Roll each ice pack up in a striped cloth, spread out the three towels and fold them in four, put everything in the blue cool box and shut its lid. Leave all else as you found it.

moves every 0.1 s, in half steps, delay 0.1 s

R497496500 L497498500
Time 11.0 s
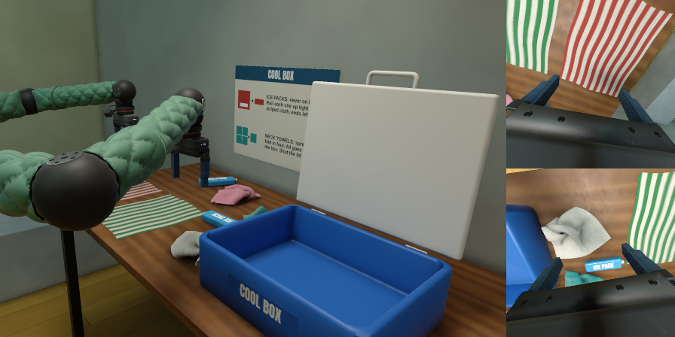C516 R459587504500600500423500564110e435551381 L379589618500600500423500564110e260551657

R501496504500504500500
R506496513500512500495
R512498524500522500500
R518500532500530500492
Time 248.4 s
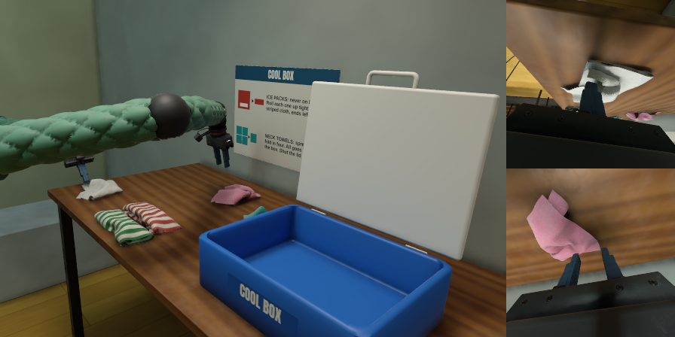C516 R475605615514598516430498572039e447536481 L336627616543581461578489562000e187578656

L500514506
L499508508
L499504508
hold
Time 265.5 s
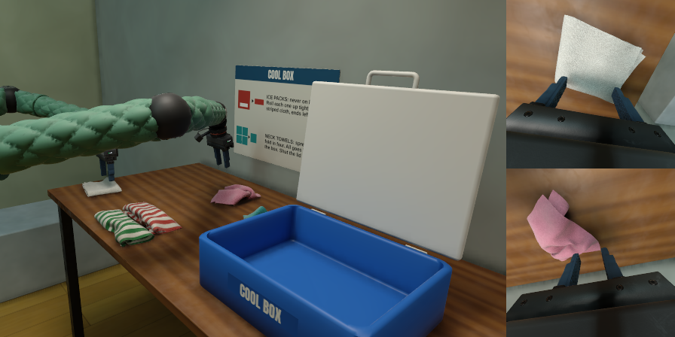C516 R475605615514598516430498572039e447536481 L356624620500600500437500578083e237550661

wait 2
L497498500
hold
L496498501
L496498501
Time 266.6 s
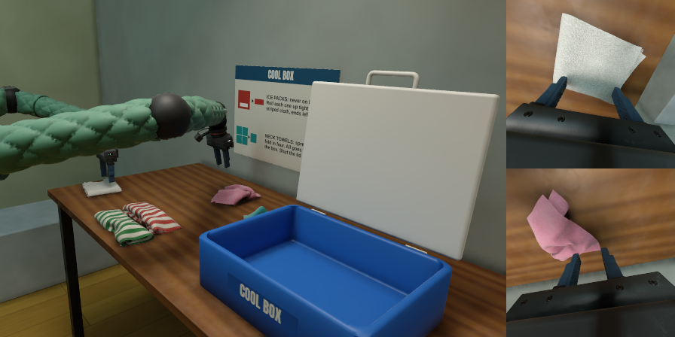C516 R475605615514598516430498572039e447536481 L356625620500600500437500578083e237550661

L498514501
L498518501e513512500
L498522501
L498522501
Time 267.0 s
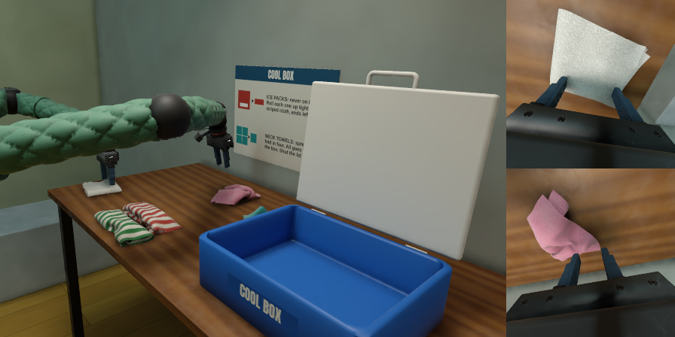C516 R475605615514598516430498572039e447536481 L356628621500600500437500578083e238551661

L498518501
L498510501
L498504501
hold
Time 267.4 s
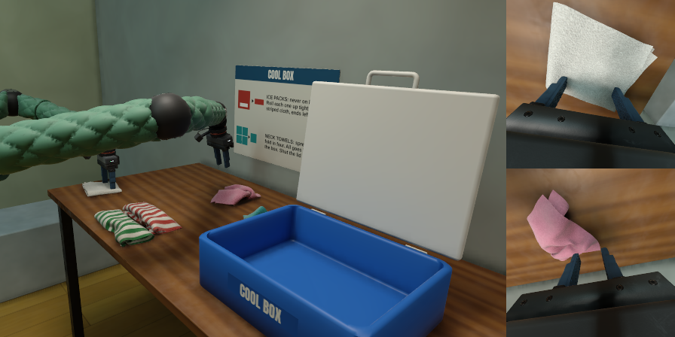C516 R475605615514598516430498572039e447536481 L356632621500600500437500578083e238553661

hold
hold
hold
L499500498
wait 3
L498500501
L507500508
L516500515
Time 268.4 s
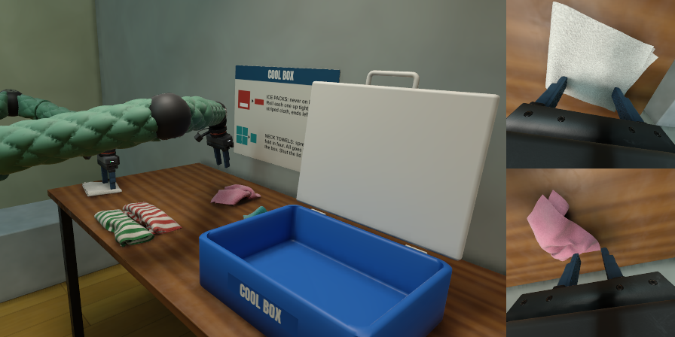C516 R475605615514598516430498572039e447536481 L356632621500600500437500578083e238553661

L528500526500498497500
L536500532
L540500537500498500500
L541500538500498500500
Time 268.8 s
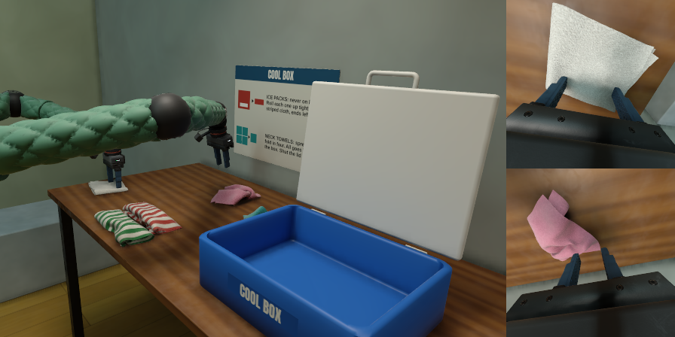C516 R475605615514598516430498572039e447536481 L362632626500600500437500577083e242554661

L541500538
L538500538502498499500
L540500537
L541500538502498499500
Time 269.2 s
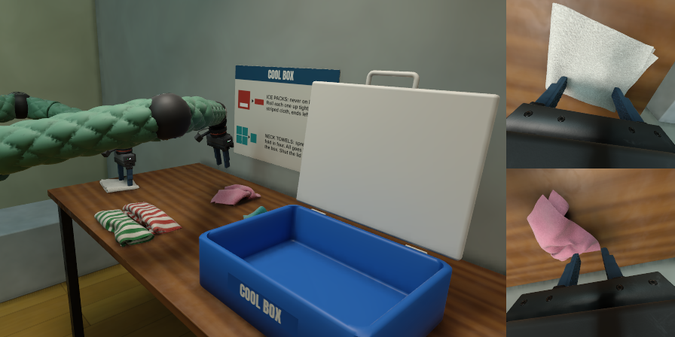C516 R475605615514598516430498572039e447536481 L370632634500600500436500577083e248556660

L540500537499498498500
L541500538499498498500
L540500537502498499500
L538500538502498499500
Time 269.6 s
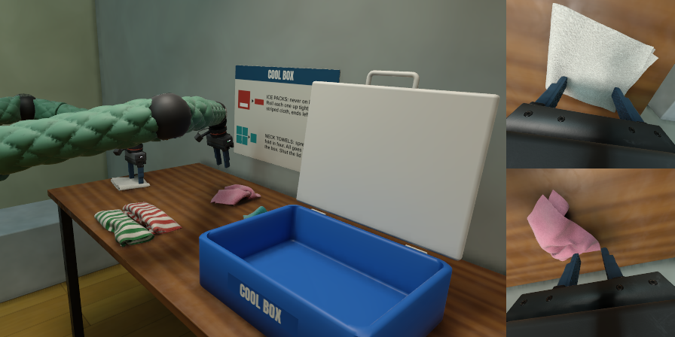C516 R475605615514598516430498572039e447536481 L379632642500600499435500576083e255557659

L540500537502498499500
L540500540
L541500538502498499500
L540500540
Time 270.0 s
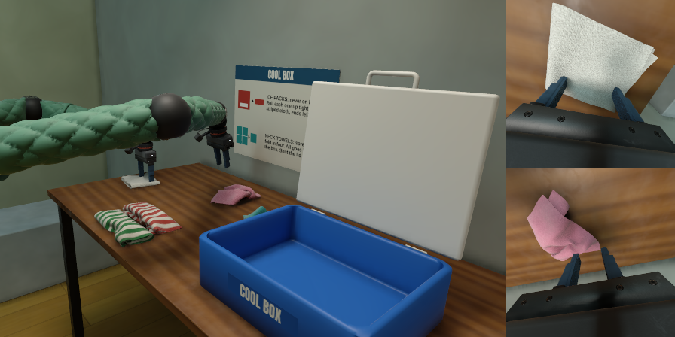C516 R475605615514598516430498572039e447536481 L388632650500600500434500575083e262559657

L540500537499498498500
L540500537
L541500538502498499500
L540500537
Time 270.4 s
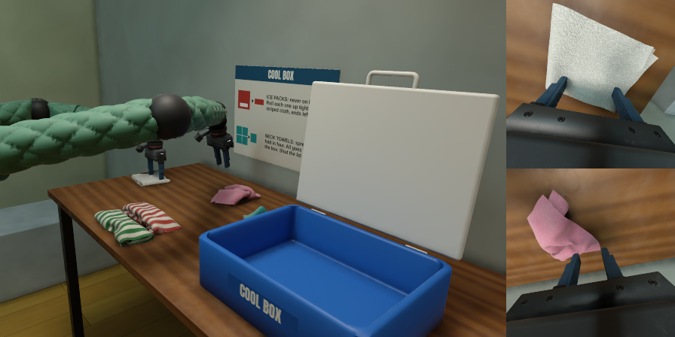C516 R475605615514598516430498572039e447536481 L397632658500600499432501574083e271561654

L540500537502498499500
L538500538
L541498538502498499500
L538500538
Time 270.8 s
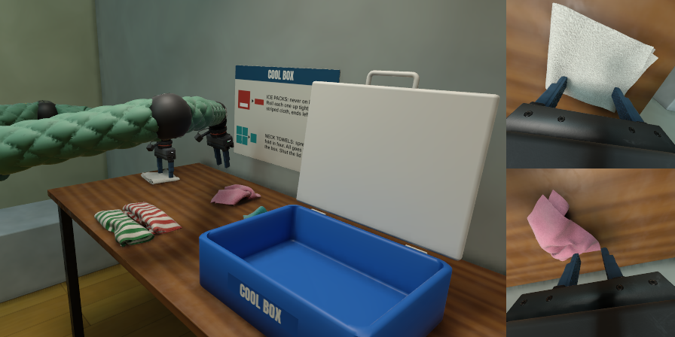C516 R475605615514598516430498572039e447536481 L406632666500600500431500573083e280563651

L531500529500498497500
L521498521
L510500512
L503500503
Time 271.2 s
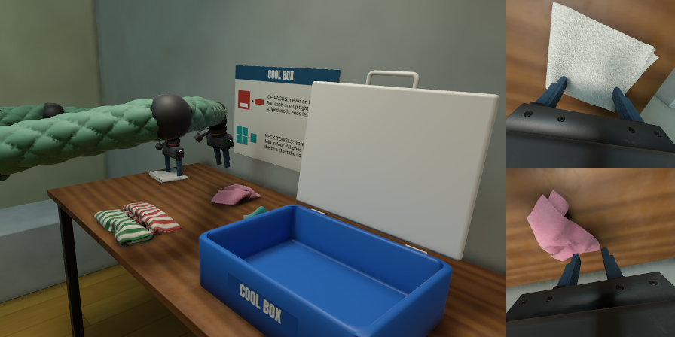C516 R475605615513598516430498572039e447536481 L413632673501600500430501572083e288564647

hold
hold
R501498502 L497490500500502500500
R504500505498500501500 L496478498500504500497
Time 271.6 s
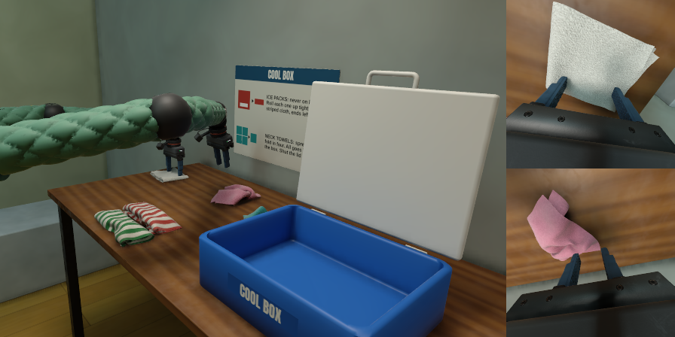C516 R475605615514598516430498572039e447536481 L414632673501600500430501572084e288564647

R509502508497502503500 L496464495500508500500
R511504509497502503500e493518535 L493454495500510500494e519486489
R512504511497502503500 L493450495501514502500
R512504511497502503500 L491450492501516502500
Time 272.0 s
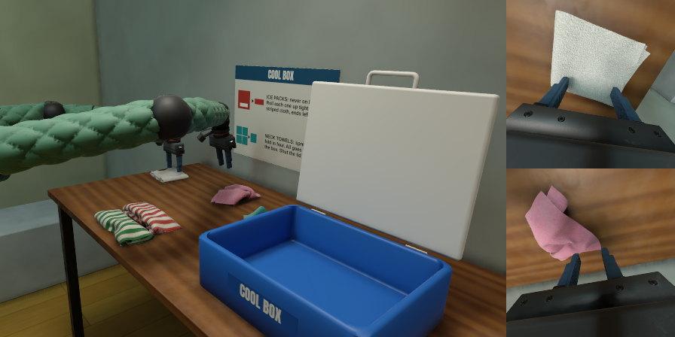C516 R477606617512598515431498572039e447537483 L413627673500600500434500575077e288561647

R513508512497502503500 L480456489500524500500
R515512514497502503500 L470456489500532500497
R514512517497500503500 L454454487500536500500
R514512517497500503500 L442454482498538501497e461486516
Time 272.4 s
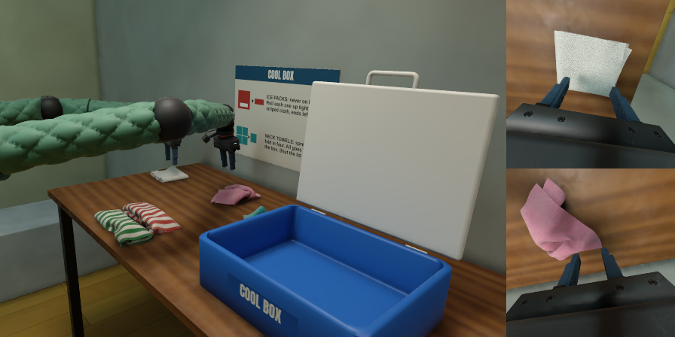C516 R481608619510599512432498573039e446539489 L410617671500600501448499585074e284556649

R516512515 L430456481498536501500e448488519
R515514514496500501500 L425458478498536501500e445488519
R515516514 L417456477500538500500
R513516515497502503500 L411460477498538501495
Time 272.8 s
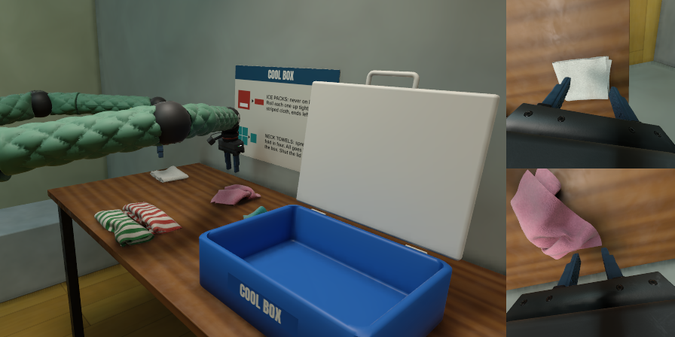C516 R484612623508599510432498573039e444543495 L397608667500600501473499596071e269551654

R512514514497502503500 L414462477498536501500
R508516509497500503500 L418468476498536501500
R507518505497500503500 L425470478498536501500e441498511
R504514505497502503500 L434472478498536501497e451496508
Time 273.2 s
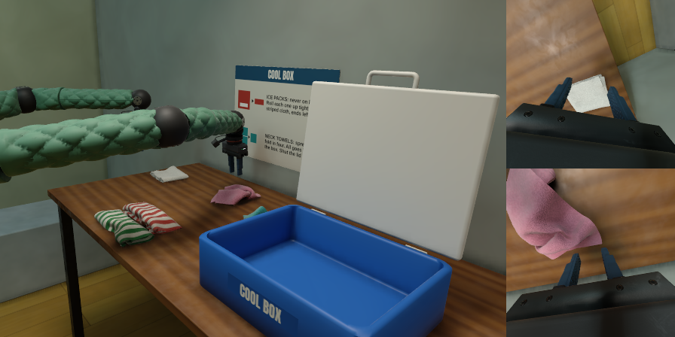C516 R487616626506600507433499574039e442546501 L379601662500600501500499600066e252549659

R500512503 L439474479498536501500e456500507
R500514500 L443480480498536501500e463508506
R502512499 L450480482498536501500e469502503
R499512498 L453482482500534500500e473502502
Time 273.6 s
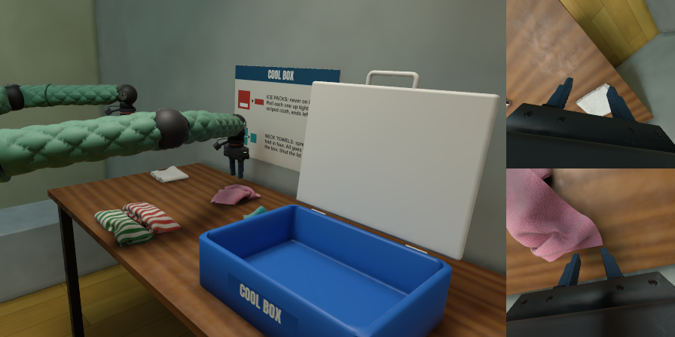C516 R488620627504600506433499574039e441548504 L366596658500600500526500596063e239547660

R499510498 L455480481500534500500
R499510498 L455482481498534501497
R499510498 L456482483498536501500
R499510498 L460484484500534500500
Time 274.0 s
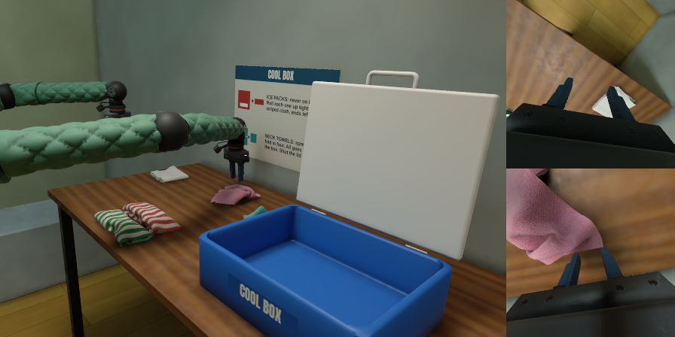C516 R488623627504600506433499574039e441550505 L357593655500600500550500587063e230546661

R499510498 L462488483500534500500
R499510498 L464490483500534500500
R499508498 L473492487500528500500
R499506498 L481494490500518500500
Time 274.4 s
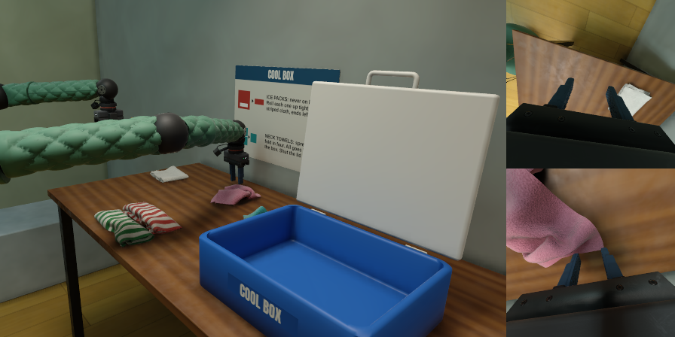C516 R488626627504600506433499574039e441552505 L349591652500600500570500571060e223547661

L491496492498510501500
hold
hold
L499498498
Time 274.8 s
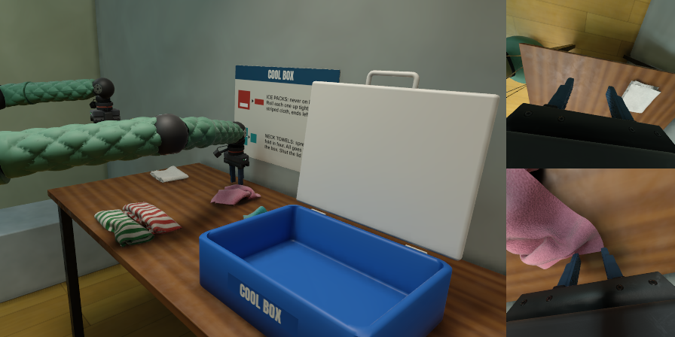C516 R488627627504600506433499574039e441552505 L346590651500600500577500564060e221547661

hold
R499496496
R500496494 L500496497
hold
hold
